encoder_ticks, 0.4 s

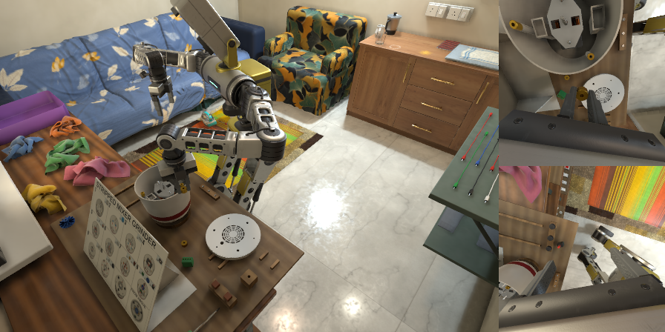R joints 98 40 -74 129 -72 102 -44, 300 -121 289, 0 0 -100, -71 -70 0, 102. L joints 104 70 -96 107 -84 96 120, 408 341 239, 0 1 -100, -99 11 1, 21. Torso joints 398. Base. Camera 546 1040 927, -37 -65 -67, -86 52 -3
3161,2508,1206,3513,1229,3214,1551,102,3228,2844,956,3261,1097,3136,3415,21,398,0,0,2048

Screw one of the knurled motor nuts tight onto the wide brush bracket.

3161,2507,1206,3513,1229,3213,1553,102,3180,2693,954,3220,1090,3077,3816,0,398,0,0,2048
